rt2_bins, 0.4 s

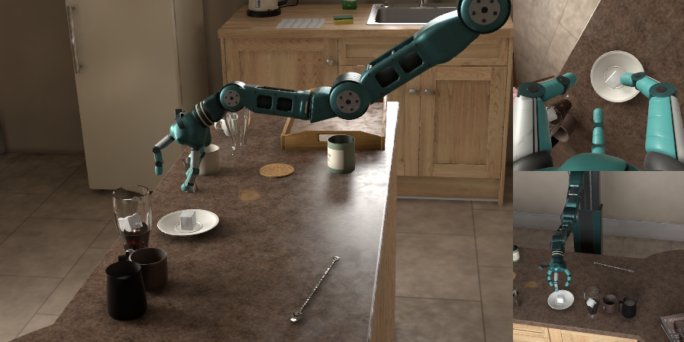R 766 22 143, 34 4 -94, -93 -12 -34, 76, tips 0 -46 152, 40 23 152, -40 23 152. Camera 191 1840 902, 19 -91 -37, -98 -19 -5

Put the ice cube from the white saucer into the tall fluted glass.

0 128 128 95 128 128 128 124 128 128 128 128 128 128 128 128 128
